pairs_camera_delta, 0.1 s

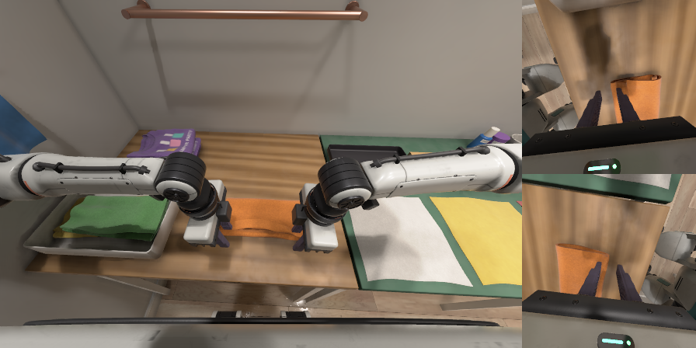R 97 170 466, -10 61 79, -5 79 -61, 36. L -95 164 472, 10 62 78, 5 -79 61, 36. Base. Head 0 50. Camera 1279, 0 -64 -77

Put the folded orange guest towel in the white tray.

R: position x=-1 y=+13 z=-11 rotation rx=-1.5 ry=+0.0 rz=+0.0 | L: position x=+0 y=+13 z=-11 rotation rx=-1.5 ry=+0.0 rz=+0.0 | base forward=+0 left=+0 turn_left=+0.0
